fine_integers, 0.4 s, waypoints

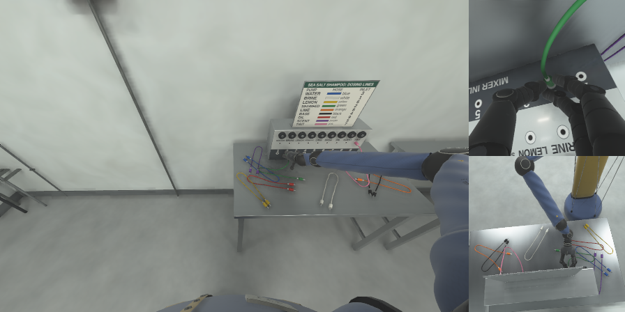R 997 -429 941, 79 -4 -61, 25 93 26, 0, tips 0 -12 176, 15 19 178, -15 2 175. Base. Camera 141 -10 1748, 73 -1 -68, -1 -100 -1
99712,-42906,94060,4300,21893,1534,0,0,-1161,17607,1517,1865,17837,-1517,165,17462,0,0,0

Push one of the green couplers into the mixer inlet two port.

100447,-42942,94074,4299,21898,1533,0,0,-430,17310,1517,294,17236,-1517,169,17464,-3,1,0
